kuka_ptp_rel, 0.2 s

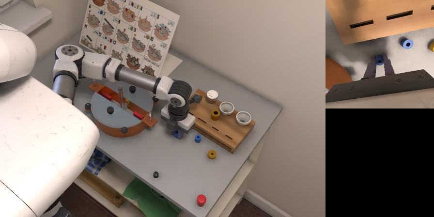R joints -46 81 100 120 103 85 106, 638 -104 835, 0 0 -100, -1 -100 0, 21. Torso joints 675. Base. Camera 10 -496 1949, 49 36 -80, 59 -80 1

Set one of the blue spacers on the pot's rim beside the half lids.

PTP_REL {A1 -0.08, A2 0.99, A3 -1.44, A4 0.52, A5 -1.53, A6 0.81, A7 -0.12}
GRIP(0.3)
